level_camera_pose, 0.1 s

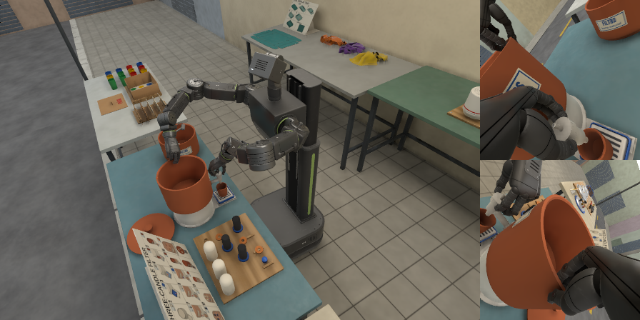R -410 874 1015, -26 96 -14, 47 0 -88, 1, tips 13 30 104, 20 43 106, 5 43 105, -9 36 47, -18 35 43. L -212 965 1001, 1 100 0, 100 -1 -5, 30, tips 14 -18 104, 20 -60 105, 5 -61 106, -8 -34 50, -18 -34 45. Base. Camera 1858, -7 66 75, 99 11 0
R398718504474596486547500412001t500500500i500500500m500500500r500500500l500500500 L447741500501600500600499495030t500500500i500500500m500500500r500500500l500500500 B500500500

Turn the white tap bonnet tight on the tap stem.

R397718504474596486547500412000t508547461i490470480m498478484r500499500 L447741500500600500585500553040t500506500i500494500m500495500r500500502l501500501
